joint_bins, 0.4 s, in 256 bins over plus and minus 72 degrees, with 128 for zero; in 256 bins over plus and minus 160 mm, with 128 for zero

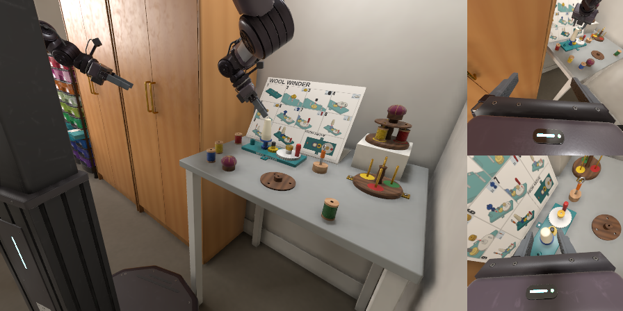R joints 20 31 -37 84 -41 -95 -34, 494 -317 160, 16 -63 -76, -97 -23 -1, 49. L joints -32 71 -17 115 -10 14 -139, 372 195 226, 49 -72 -49, -80 -59 8, 110. Torso joints 945. Base. Camera -342 -481 347, 87 29 -40, 33 -94 5

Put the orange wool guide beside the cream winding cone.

128 153 115 147 122 148 127 74 128 128 128 128 128 128 128 255 128 128 128 128
